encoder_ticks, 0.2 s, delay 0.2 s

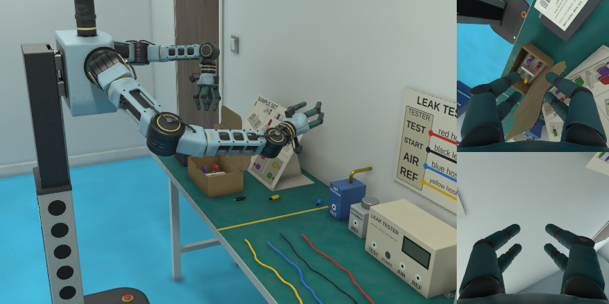R joints 27 57 -28 69 5 37 -42, 657 -403 389, 86 45 22, -42 89 -19, 38, tips 19 -27 131, 19 27 131, -19 27 131, -19 -27 131. L joints 72 35 -71 81 91 -93 -103, 511 130 273, -16 -26 -95, 82 51 -27, 38, tips 19 27 131, 19 -27 131, -19 -27 131, -19 27 131. Torso joints 814. Base. Camera -181 -1689 831, 37 86 -36, 92 -39 1
2360,2699,1727,2835,2100,2468,1568,38,19,-27,131,19,27,131,-19,27,131,-19,-27,131,2870,2448,1245,2969,3088,993,872,38,19,27,131,19,-27,131,-19,-27,131,-19,27,131,814,0,0,2048

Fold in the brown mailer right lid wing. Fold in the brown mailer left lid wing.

2547,2644,1477,2727,1867,2668,1711,38,19,-27,132,19,27,131,-19,27,131,-19,-28,131,2842,2473,1261,2947,3061,1060,604,38,19,27,131,19,-28,131,-19,-28,131,-19,27,131,814,0,0,2048
